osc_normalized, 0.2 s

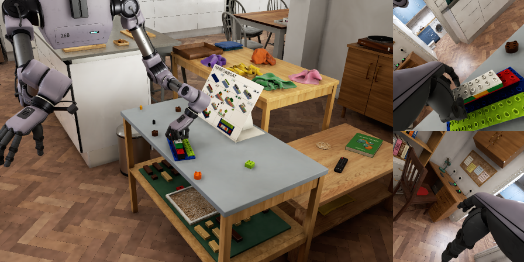R 663 -348 340, 5 -29 -96, 52 -81 27, 96, tips 15 -12 123, 26 105 124, 5 106 125, -16 106 122, -40 102 103. L 352 307 55, 1 0 -100, 17 99 0, 15, tips 16 -25 108, 23 -66 109, 5 -44 65, -12 -42 57, -28 -39 52. Base. Camera 1638 -391 869, -75 47 -46, 52 85 1

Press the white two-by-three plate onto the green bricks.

[0.000, 0.000, 0.000, 0.000, 0.000, 0.000, -1.00, 0.000, 0.000, 0.000, 0.000, 0.000, 0.000, 0.000, 0.000, 0.000, 0.000, 0.000, 0.000, 0.000, 0.000, 0.000, 0.004, -0.003, 0.013, 0.000, 0.000, 0.000, 0.67, 0.000, 0.000, 0.000, 0.000, -0.012, 0.000, 0.000, 0.000, 0.000, 0.000, 0.000, 0.000, 0.000, 0.000, 0.000, 0.000, 0.000, 0.000]
